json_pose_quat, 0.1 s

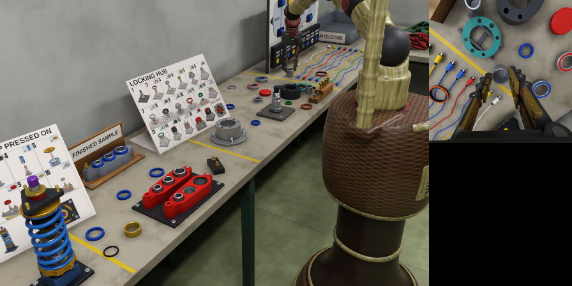R 749 -375 92, 0 2 -100, 51 86 2, 38. Base. Camera -621 1229 799, 69 -54 -48, -64 -77 -5
{"arm": {"position": [0.749, -0.375, 0.092], "rotation": [0.003, -0.264, -0.964, -0.010], "gripper": 0.038}, "base": [0.000, 0.000, 0.000]}

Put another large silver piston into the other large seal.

{"arm": {"position": [0.749, -0.374, 0.094], "gripper": 0.029}}
